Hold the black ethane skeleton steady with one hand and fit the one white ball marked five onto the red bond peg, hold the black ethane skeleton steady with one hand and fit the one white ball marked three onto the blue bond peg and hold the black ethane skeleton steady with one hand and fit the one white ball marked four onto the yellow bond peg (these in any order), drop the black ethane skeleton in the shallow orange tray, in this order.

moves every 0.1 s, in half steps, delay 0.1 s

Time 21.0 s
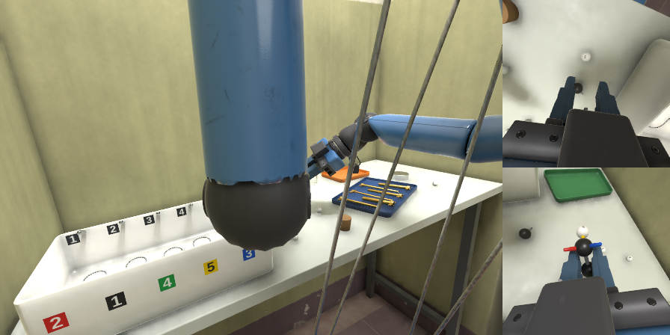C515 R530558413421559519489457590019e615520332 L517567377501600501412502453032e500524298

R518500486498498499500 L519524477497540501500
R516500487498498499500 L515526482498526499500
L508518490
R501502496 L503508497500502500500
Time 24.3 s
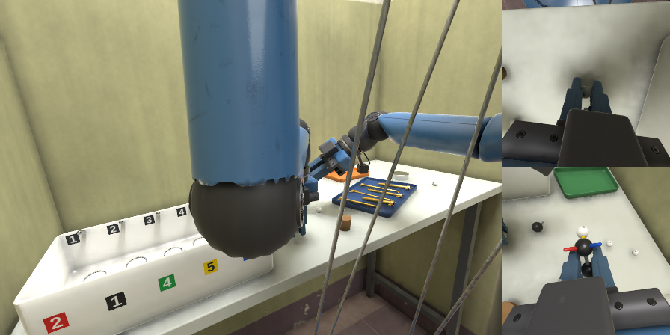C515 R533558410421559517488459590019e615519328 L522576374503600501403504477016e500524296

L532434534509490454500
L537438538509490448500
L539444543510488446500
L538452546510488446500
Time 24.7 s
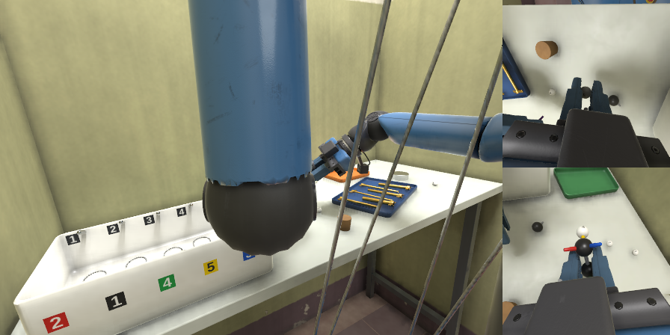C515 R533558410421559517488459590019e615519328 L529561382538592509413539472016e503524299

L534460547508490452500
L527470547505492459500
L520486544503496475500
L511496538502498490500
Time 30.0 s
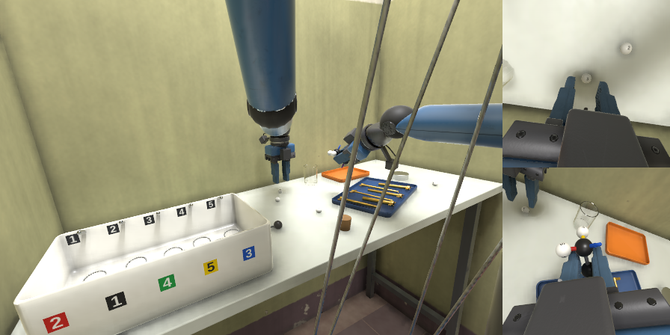C515 R567550434471552581567451556019e624512317 L521572449499600503410500457032e511504369

L497536503500490500500
L497542503
L497540503500498500500
L497532501
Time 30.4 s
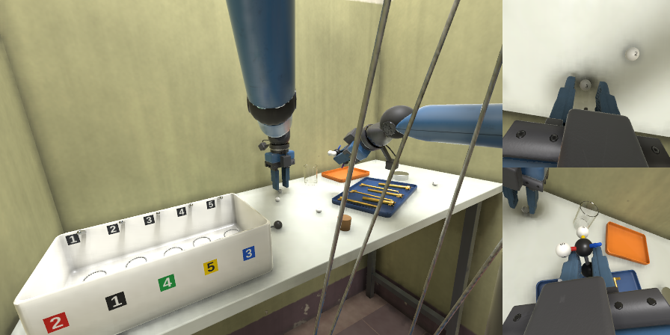C515 R567551434471552581567451556019e624512317 L521580450498600503412500453032e511502372

L500524500
L500514500
hold
hold
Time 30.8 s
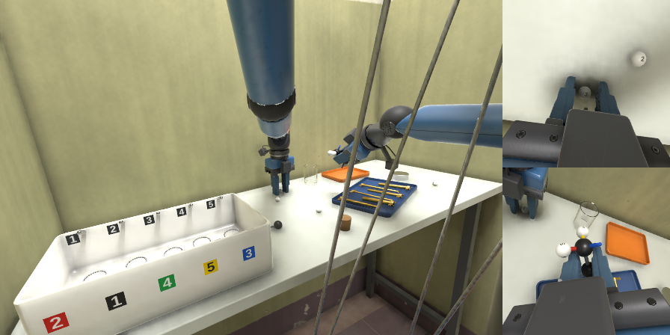C515 R567551434471552581567451556019e624512317 L520583450498600503412500452032e511501373

L500502500502500501468
hold
hold
hold
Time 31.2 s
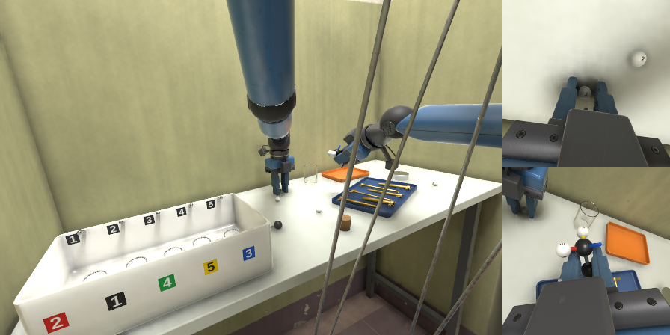C515 R567551434471552581567451556019e624512317 L520583450498600504412500452016e511501372

hold
hold
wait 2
L506478496498498499500
L513452488498496495500
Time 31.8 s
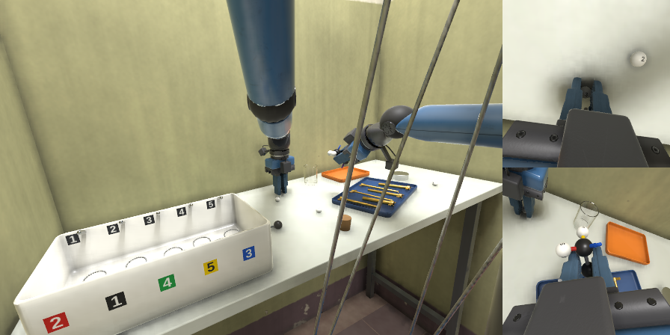C515 R567551434471552580567451556019e624512317 L521581450498600503412500452016e511502371

L524442481496486483500
L535440481492476471500
L541444483486470463500
L542448484482466457500
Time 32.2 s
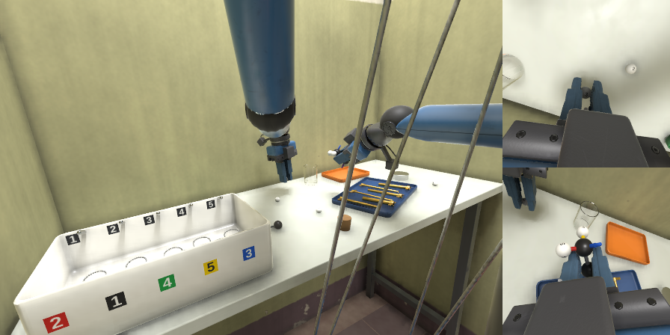C515 R567550434471552581567451556019e624512317 L528568446517598499423513438016e509506367

L547450484478466455500
L551450485476466457500
L553450484473466458500
L556450483471468459500
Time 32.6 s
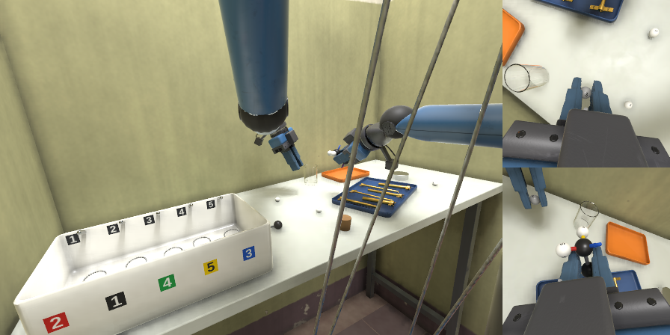C515 R567551434471552580567451556019e624512317 L539556443549587492448522418016e506506368

L558450483469472458500
L558452483466474459500
L555456484464474461500
L555458484464476461500
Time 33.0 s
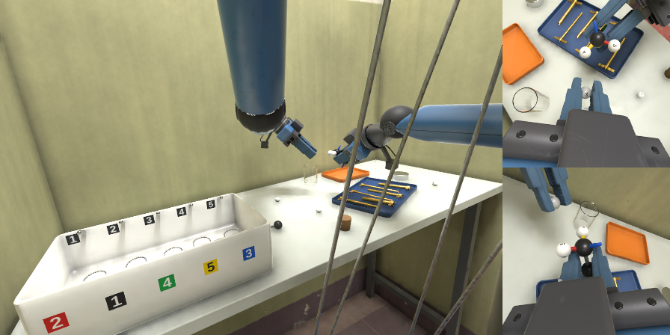C515 R567551434471552581567451556019e624512317 L552545439575565486472511405016e505506368

L553460484462480460500
L553464484461484462500
L552470486463486467500
L551476485469490473500
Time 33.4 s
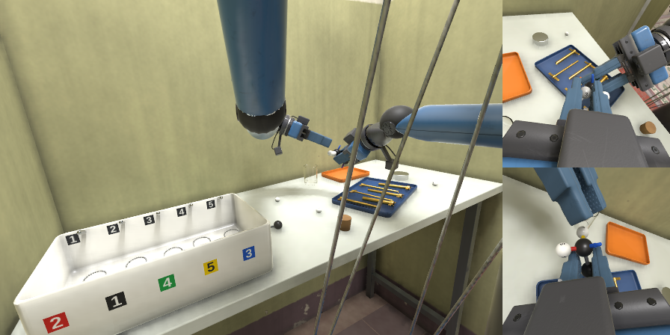C515 R567551434471552581567451556019e624512317 L564537436591537482486488402016e506506367

L544490485480494484500
L535504486492498493500
L521508491
hold
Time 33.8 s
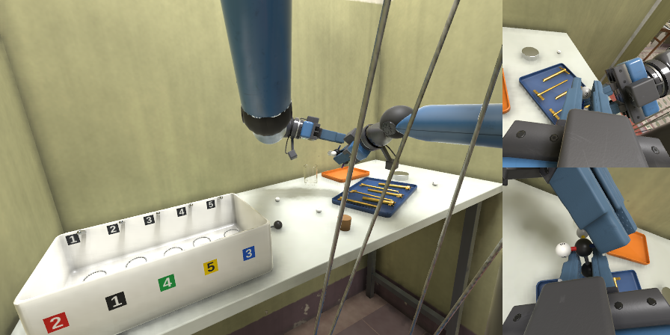C515 R567551434471552581567451556019e624512317 L571536433594527482487481403016e508507365

hold
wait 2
L498504499497500501500
L497506501497498503500
L497508501497498501500
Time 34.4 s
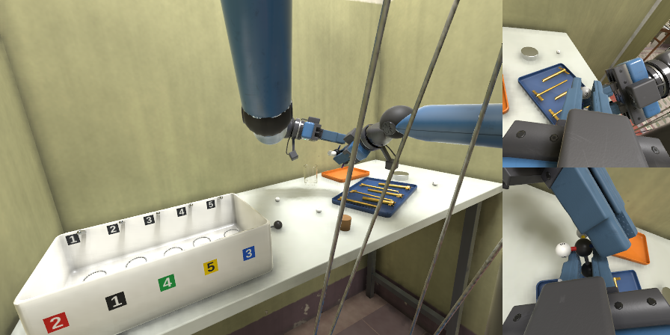C515 R567551434471552581567451556019e624512317 L571536433594528482487479403016e508507365

L496508499
L496510499
L496512499
L493514497
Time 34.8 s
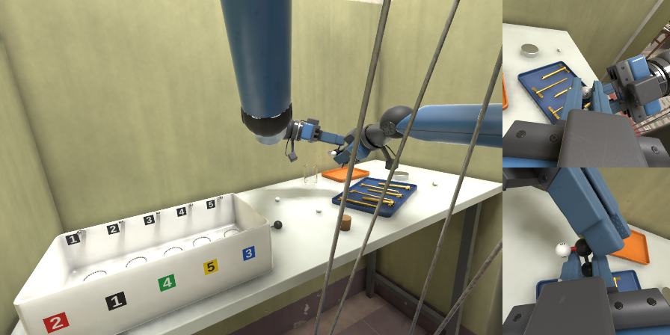C515 R567551434471552580567451556019e624512317 L570538433594528482488479403016e508507365

L490518498
L490520498
R500496500502502501500 L490518498
L493514497
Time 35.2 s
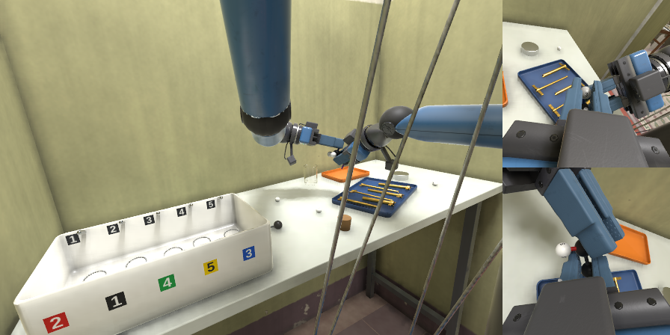C515 R567551434471553580566451556019e624513318 L569540433595527482488479403016e507507366

hold
hold
L498506499
L500500500
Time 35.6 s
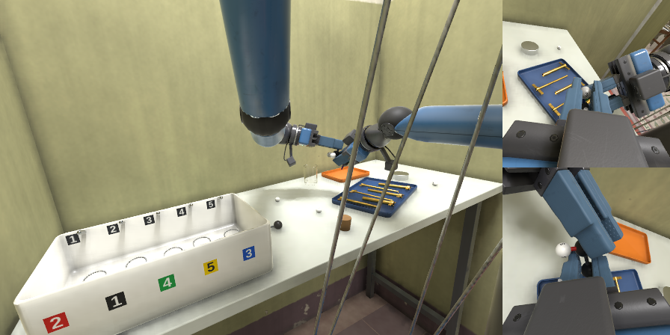C515 R567552434472553580566450556019e624513318 L569540433595527482488479403016e507507366

L503498499
L504496500
hold
L502498501500500500515
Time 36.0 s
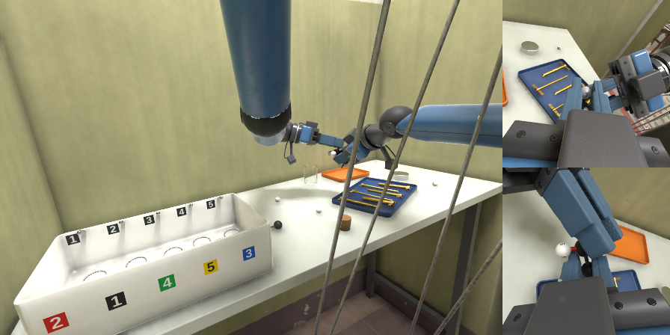C515 R567550434472552581567451555019e624512318 L569539433594528482488479403016e508507365

L502500501500500500511
L502500501
hold
hold
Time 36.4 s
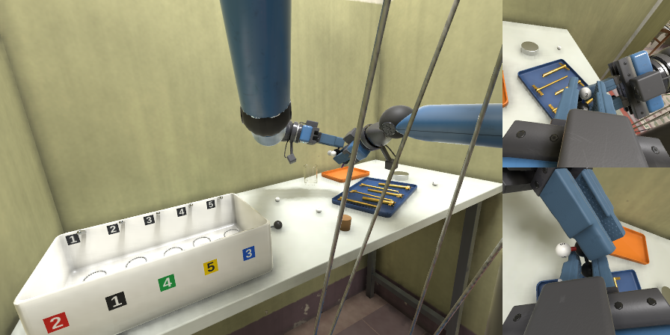C515 R567550434472552581567451555019e624512318 L570539433594528482488479403027e508507365

hold
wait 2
L478482502
R503504503498500499500 L457464505
R509512516482500497500 L456466509
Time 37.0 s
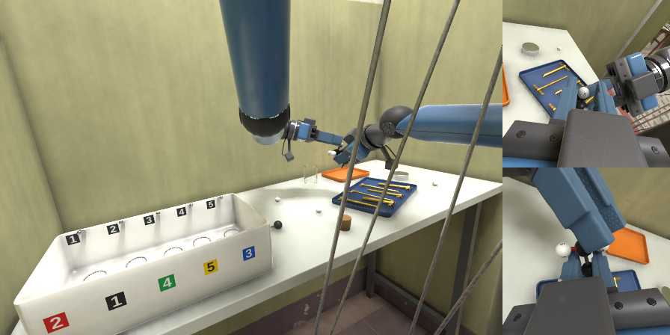C515 R567551434472552580567451556019e624513318 L565534434594528482488479403027e506508365

R514520531465498495500 L463476512
R521522553460494493500 L472482513
R534522579460494493500 L483490511
R545520596462496494500 L491496507
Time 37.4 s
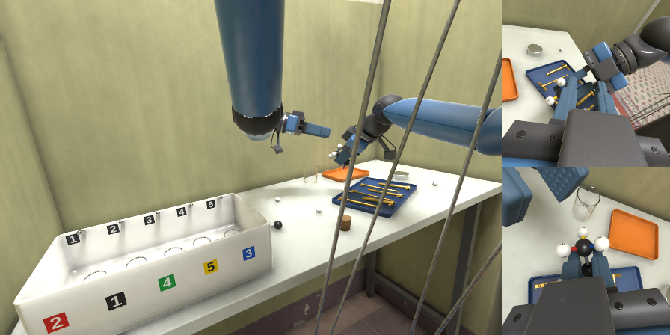C515 R572555446472573562563466569019e606521332 L559530436594528482488479403027e503506367

R552518601464496495500 L494498504501500503500
R552518599464496495500 L497500503
R552520599465496495500 L499500502500500500500
R549524596466498494500
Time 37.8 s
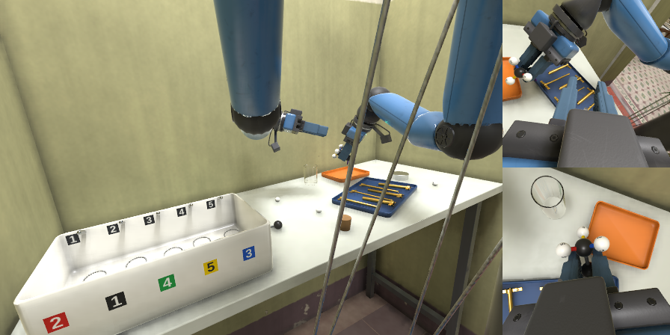C515 R583559468473588538560484579019e600525368 L558529436594529482488479403027e503506367

R547530591464498493500
R536534574470498495500
R525538548480498497500
R513534522 L499502497
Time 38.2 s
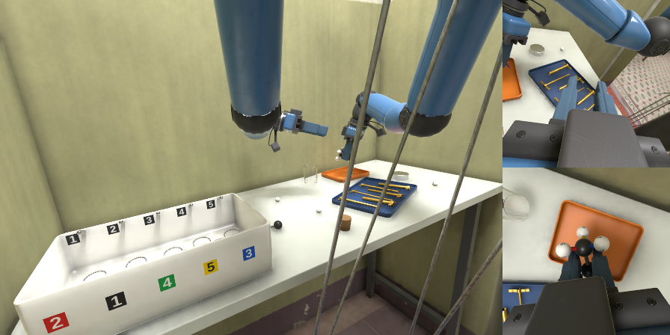C515 R591566485475595517558501582019e602517395 L558529437594529482488479403027e503506367

R504516506498500499500
hold
hold
hold
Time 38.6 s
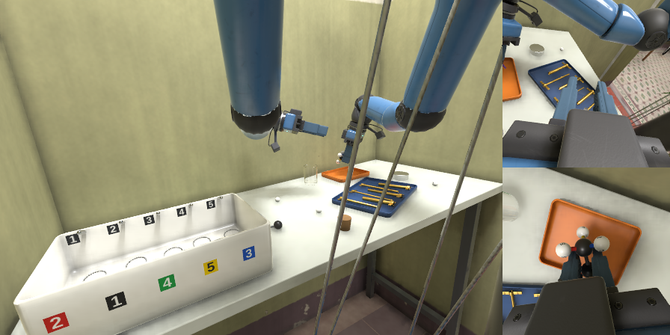C515 R592568485476596516558501582019e602517396 L558529436594529482488479403027e503506367

hold
hold
R499502502
hold
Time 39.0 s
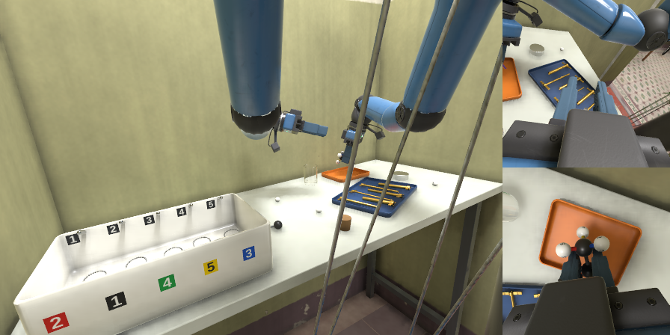C515 R592568486476596516558501582019e602517396 L558529436594529482488479403027e503506367

hold
hold
R500522500
R500542500
R500544500
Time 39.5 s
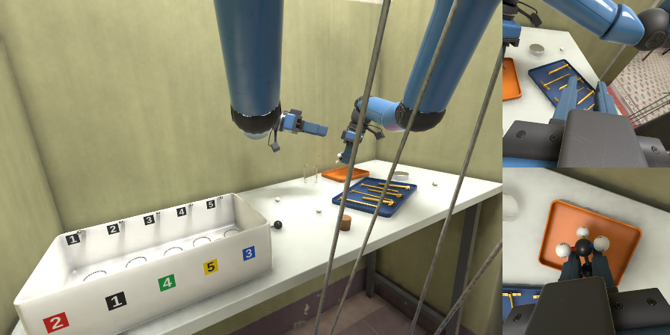C515 R592571486476596516558501582019e602516397 L558529436594529482488479403027e503506367

R500538500
R500530500
R500522500500500500525
R501512498
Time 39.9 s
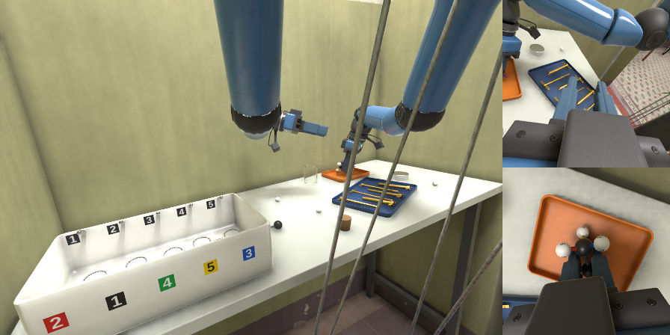C515 R592579486476596516558501582019e602516397 L558529436594529482488479403027e503506367

hold
hold
R500502500
hold
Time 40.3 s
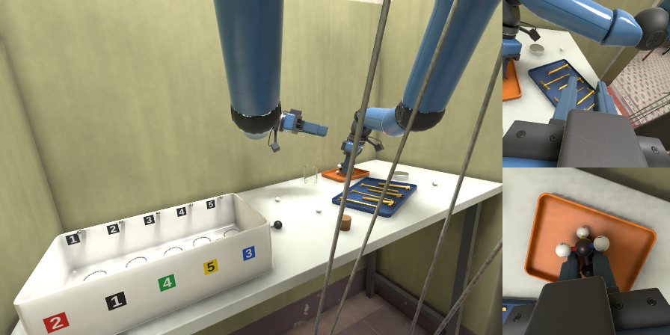C515 R592580486475596516558501582036e602516397 L558529436594529482488479403027e503506367

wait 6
R501502498
hold
hold
R500500500
hold
R501498498
R506478496
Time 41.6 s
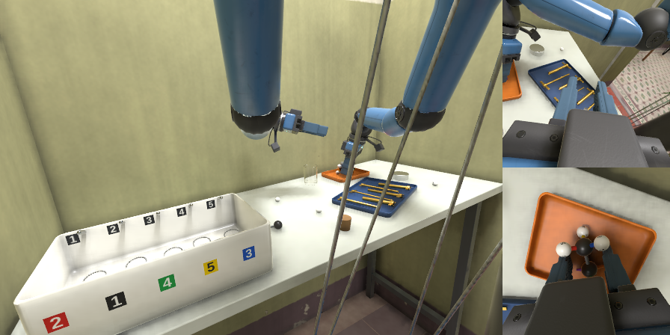C515 R592580486476596516558501582044e602516397 L558529436594529482488479403027e503506367

R511454493
R514428490
R515412489
R512418490
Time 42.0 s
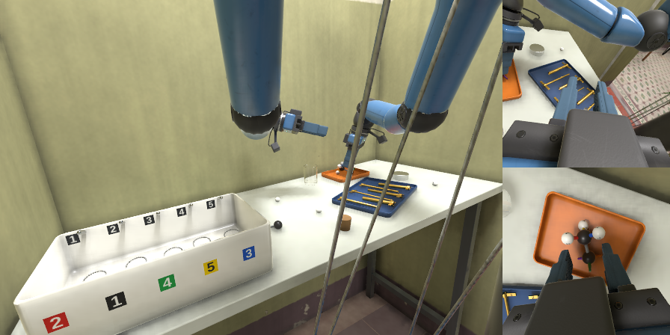C515 R595567484476596516558501581044e603517395 L558529436594529482488479403027e503506367

R509438493
R505468498
hold
hold
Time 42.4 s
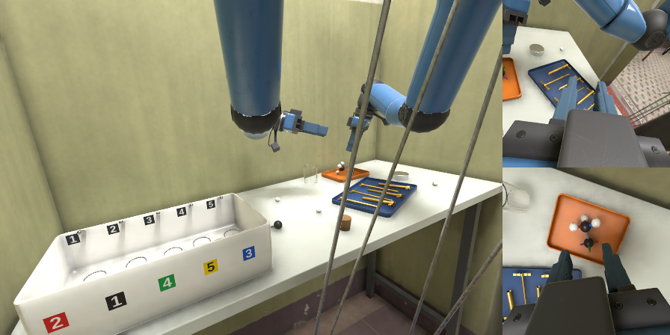C515 R596555483476596516558501581044e604517396 L558529436594529482488479403027e503506367

hold
hold
hold
hold
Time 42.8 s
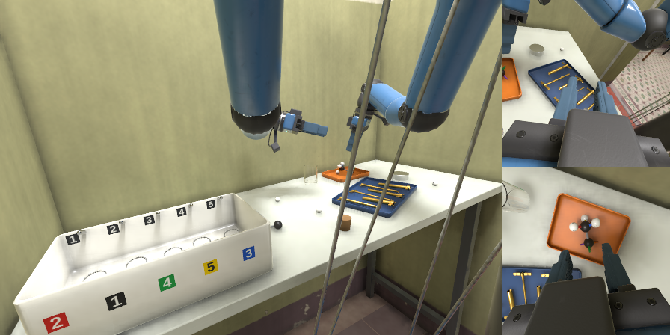C515 R596556483475596516558502582044e604517396 L558529436594529482488479403027e503506367

hold
hold
hold
hold
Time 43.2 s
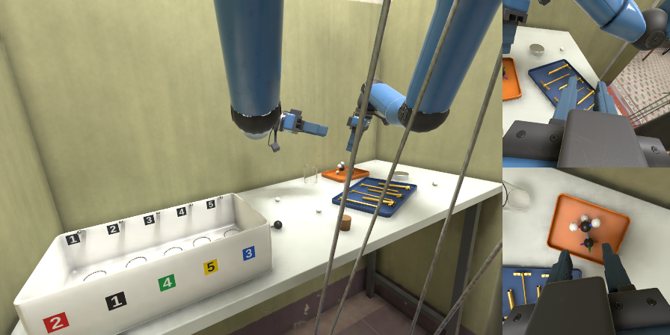C515 R596556483475596516558502582044e604517396 L558529436594529482488479403027e503506367

done
